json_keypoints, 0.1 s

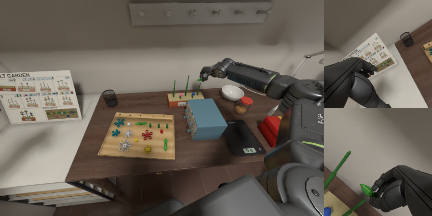R 639 -497 192, 27 -6 -96, 94 -22 28, 10, tips 12 28 104, 20 52 106, 5 50 106, -8 35 53, -18 34 48. L 459 335 353, 0 0 -100, -100 0 0, 81, tips 13 10 103, 18 -89 104, 3 -90 105, -11 -90 102, -24 -88 86. Base. Head -21 46. Camera 128 -29 593, 65 -25 -72, -35 -93 0
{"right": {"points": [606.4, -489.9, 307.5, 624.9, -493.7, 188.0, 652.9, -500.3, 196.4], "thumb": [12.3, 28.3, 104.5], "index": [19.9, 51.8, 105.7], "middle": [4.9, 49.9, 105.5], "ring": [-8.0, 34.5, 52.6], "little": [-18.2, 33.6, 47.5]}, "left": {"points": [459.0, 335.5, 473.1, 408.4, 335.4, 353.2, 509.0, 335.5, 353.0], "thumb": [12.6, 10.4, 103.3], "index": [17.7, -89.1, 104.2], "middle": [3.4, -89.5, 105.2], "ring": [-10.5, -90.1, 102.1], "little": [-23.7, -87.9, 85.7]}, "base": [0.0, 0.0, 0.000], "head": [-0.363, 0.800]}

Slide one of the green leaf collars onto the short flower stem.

{"right": {"points": [605.9, -488.6, 307.6, 629.1, -493.6, 189.5, 647.8, -498.0, 195.1], "thumb": [12.5, 31.4, 103.7], "index": [19.8, 50.5, 105.4], "middle": [4.7, 48.0, 104.8], "ring": [-8.0, 34.6, 52.5], "little": [-18.1, 33.6, 47.4]}, "left": {"points": [458.8, 335.7, 473.1, 408.4, 335.6, 353.2, 509.0, 335.6, 353.0]}, "base": [0.2, 0.0, 0.000]}
